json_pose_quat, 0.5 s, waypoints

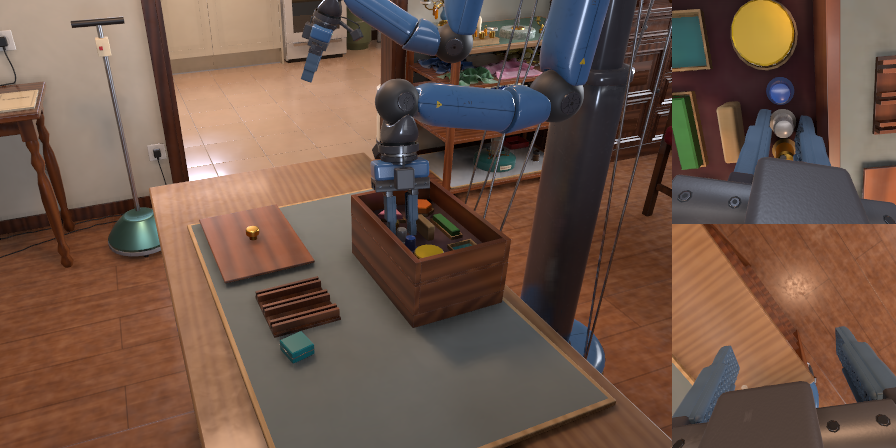R 471 -343 1022, 32 -10 -94, -31 -95 0, 94. L 427 309 904, 2 28 -96, 100 -9 0, 26. Base. Camera 726 1176 1436, -18 -85 -50, -98 21 -2
{"right": {"position": [0.471, -0.343, 1.022], "rotation": [0.028, 0.973, -0.152, 0.169], "gripper": 0.094}, "left": {"position": [0.427, 0.309, 0.904], "rotation": [0.097, -0.731, -0.668, -0.102], "gripper": 0.026}, "base": [0.000, 0.000, 0.000]}

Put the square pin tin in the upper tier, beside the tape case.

{"left": {"position": [0.428, 0.310, 0.932], "rotation": [0.096, -0.731, -0.668, -0.101]}}
